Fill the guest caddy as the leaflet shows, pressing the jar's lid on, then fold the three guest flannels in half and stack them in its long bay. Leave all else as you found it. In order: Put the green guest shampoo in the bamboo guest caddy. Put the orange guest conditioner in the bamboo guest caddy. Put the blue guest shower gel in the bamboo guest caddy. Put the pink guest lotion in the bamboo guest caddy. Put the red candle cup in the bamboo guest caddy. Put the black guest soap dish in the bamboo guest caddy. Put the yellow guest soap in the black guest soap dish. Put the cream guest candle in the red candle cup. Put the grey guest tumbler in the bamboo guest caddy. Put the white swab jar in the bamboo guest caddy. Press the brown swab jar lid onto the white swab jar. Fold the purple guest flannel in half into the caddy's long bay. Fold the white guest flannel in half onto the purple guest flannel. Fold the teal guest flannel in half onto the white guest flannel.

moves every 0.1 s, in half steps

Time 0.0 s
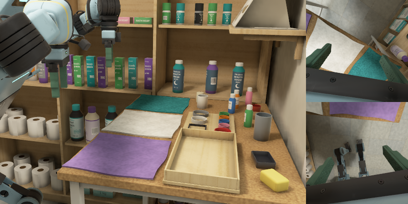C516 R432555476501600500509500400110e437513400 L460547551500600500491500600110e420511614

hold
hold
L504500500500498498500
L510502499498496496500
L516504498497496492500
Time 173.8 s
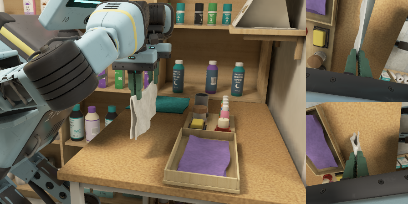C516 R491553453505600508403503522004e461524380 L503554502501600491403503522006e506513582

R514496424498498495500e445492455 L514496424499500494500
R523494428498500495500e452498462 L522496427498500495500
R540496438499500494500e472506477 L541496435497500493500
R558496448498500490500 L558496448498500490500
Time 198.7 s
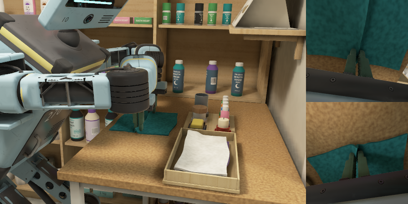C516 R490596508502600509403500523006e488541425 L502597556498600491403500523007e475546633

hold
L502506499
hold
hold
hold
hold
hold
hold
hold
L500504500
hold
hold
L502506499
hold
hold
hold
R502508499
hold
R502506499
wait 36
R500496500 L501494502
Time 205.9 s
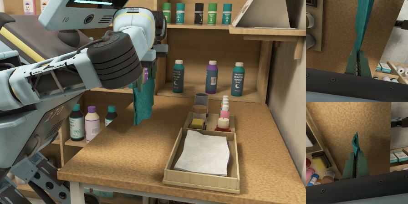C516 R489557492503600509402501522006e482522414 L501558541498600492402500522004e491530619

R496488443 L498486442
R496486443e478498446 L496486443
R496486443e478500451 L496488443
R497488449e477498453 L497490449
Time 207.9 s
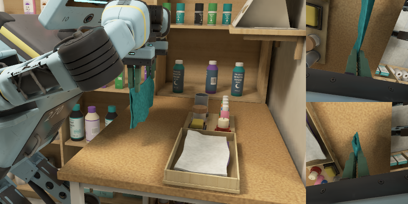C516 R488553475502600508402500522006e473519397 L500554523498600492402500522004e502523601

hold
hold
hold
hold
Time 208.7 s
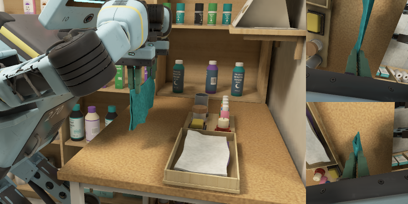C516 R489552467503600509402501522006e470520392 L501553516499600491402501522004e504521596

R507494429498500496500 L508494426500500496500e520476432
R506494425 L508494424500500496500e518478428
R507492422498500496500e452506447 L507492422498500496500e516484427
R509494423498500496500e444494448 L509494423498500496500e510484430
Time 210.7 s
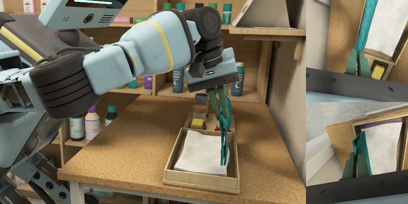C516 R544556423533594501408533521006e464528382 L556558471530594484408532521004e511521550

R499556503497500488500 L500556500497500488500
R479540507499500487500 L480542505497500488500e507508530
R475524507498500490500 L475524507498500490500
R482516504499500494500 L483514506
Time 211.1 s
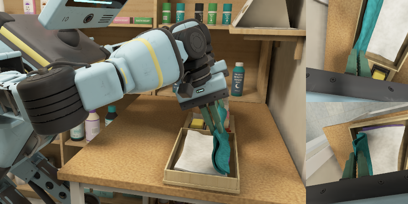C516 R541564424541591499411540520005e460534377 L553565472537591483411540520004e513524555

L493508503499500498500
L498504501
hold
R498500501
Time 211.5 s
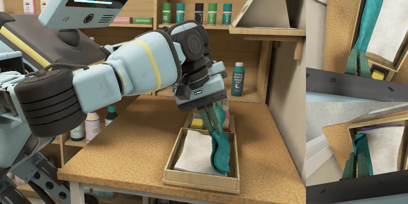C516 R540564424542591500411541521005e459534376 L552566472537591483411540520004e513524556

hold
R498504501 L498502501499500498500
R494508501499500498500 L495506502500500496500
R486514504498500496500 L488512503499500494500
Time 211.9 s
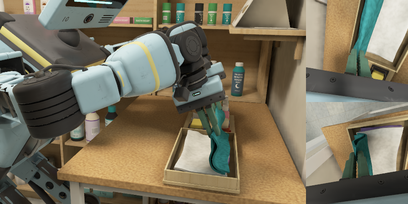C516 R539566424542591499411542520005e459535375 L551567473539591483411542520004e513524557

R482518504498500495500 L482518504499500494500
R478522505499500494500 L478522505499500494500
R476522506499498494500 L478524505499500494500
R476522504499498492500 L478524505497500493500
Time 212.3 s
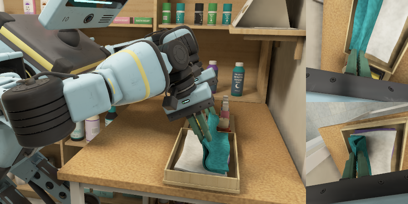C516 R535570425547589499413546519005e456537372 L547572473543589482413546520004e513525559

R476524506497500493500 L476524506497500493500
R476526506498500495500 L476524506499500492500
R476524506500500496500 L476526506499500494500
R476526504500500496500 L476526506499500494500
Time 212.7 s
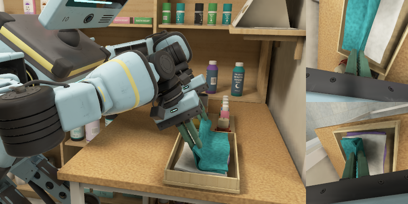C516 R529575426550586498415550519005e452540369 L542577475547586481416550519004e514527562

R476526504498500495500 L476526506
R476524506498500495500 L476524506498500496500
R476524506 L476524506498500496500
R478522505499500498500 L478522505500500496500
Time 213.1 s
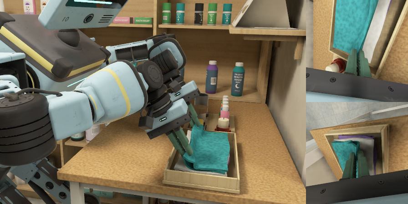C516 R524581427553585497417553519005e449543367 L537582476549585480417553519004e514529564

R482518504 L482520504
R486514502 L486514502
R490510502 L490508502
L496504502
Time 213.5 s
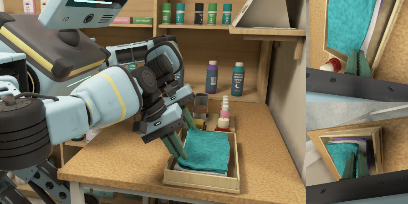C516 R522584428553584497417553518006e448544367 L534585476550584480418553519004e514531564

R498502501
hold
hold
R500500500500500500513 L500500500500500500515
hold
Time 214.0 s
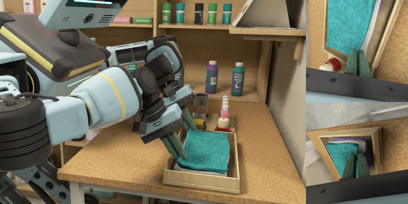C516 R522584428553585497417553518011e448544366 L534585477550584480417553519009e514531564

hold
hold
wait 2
R496492500 L496492502
R492484501 L492486501
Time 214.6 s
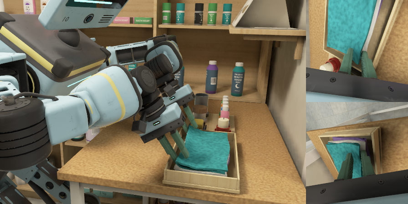C516 R521583428553585496417553518019e448544366 L533584477550584480418553519019e514530564

R486474504502500499500 L486476502498500501500
R483468506502500499503 L482468504499500503503
R480462505502500504500 L478462505500500504500
R477462504501500508503 L476462506501500506503e493470503
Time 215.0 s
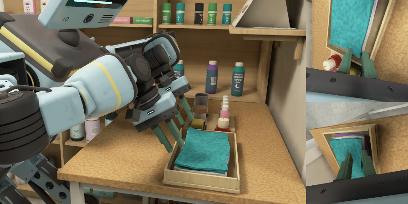C516 R517576429552585498416552519025e447541366 L529577478548585480416552519025e514527565

R476462504502500510500 L476462506501500508500
R476462506502500510500 L476464504504500509500
R480466505501500508500 L479468503504500509500
R486472504501500506503 L484474503501500508503
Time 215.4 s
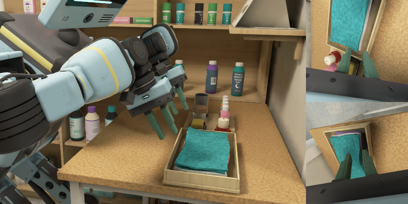C516 R512568430547588499413546519028e447537366 L525570478543589481413546520028e512522565

R490482502501500506500 L488480503501500506500
R493488503 L495488502
R496494502501500502500
hold
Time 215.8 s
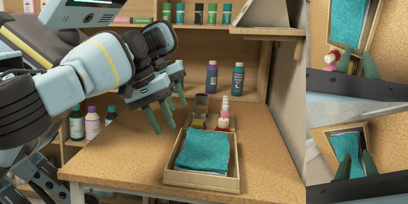C516 R511566430544590499412544520027e447535367 L523568479541589482412544520028e512520565

L500500500
hold
R499500498500500500506 L499500503500500500505
R493498499501500502500 L494496511501500502500
R485494500502500504517 L488492523502500505513
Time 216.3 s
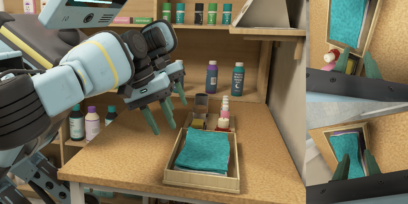C516 R510565430544590500412543520040e447535366 L523567480540590482412543520040e512520566

R471486500501500508500 L482486539501500508500
R462482499503500512513 L475482553502500510513
R458480499503500512500 L471480561503500512500
R455480498501500513513 L469478562504500514513
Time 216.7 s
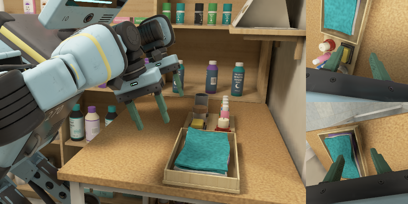C516 R502562430537593501409536520065e444534365 L517563492533593483409536521065e510519575

R455478498502500514500e485480496 L470480564505500515500
R455478498504500514513 L470480564504500514514
R455478498504500514500 L468478565504500514500e480492557
R455480498502500514513 L469478562504500514513
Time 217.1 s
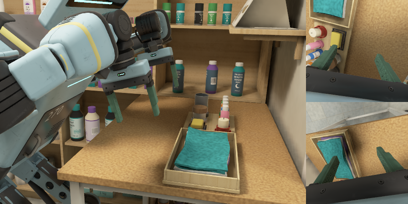C516 R492557429527596503406526521092e441531364 L510558505523596485406526521092e507519587

R455480498502500514500 L470478564504498514500
R456480500504500514509 L471480563504500514508
R461482500503502512500 L474480555504500514500
R469484499502502510503 L478484545504500509504
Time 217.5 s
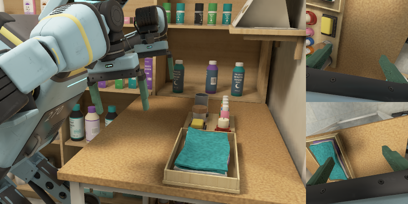C516 R483553429519598505404517522110e438529363 L504554518514598488404517522110e502519598

R479490498501500508500 L485490531503500507500
R487494499 L491494519
L497498508
R497500499
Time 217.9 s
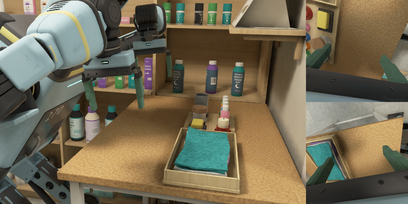C516 R481552429516599505404514522110e438528363 L503553521512599489403514522110e500519602

hold
hold
hold
hold
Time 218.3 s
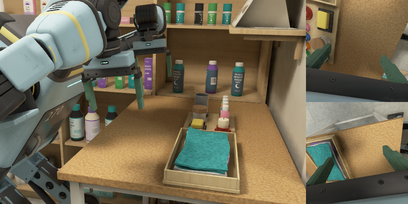C516 R481552429516599505404514522110e437528363 L503553521512599489403514522110e500519602

hold
hold
hold
hold
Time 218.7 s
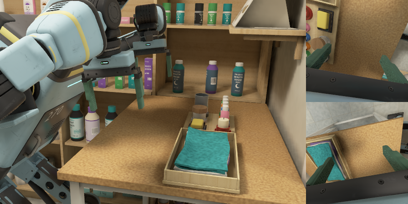C516 R481552429516599505404514522110e437528363 L503553521512599489403514522110e500519602

done
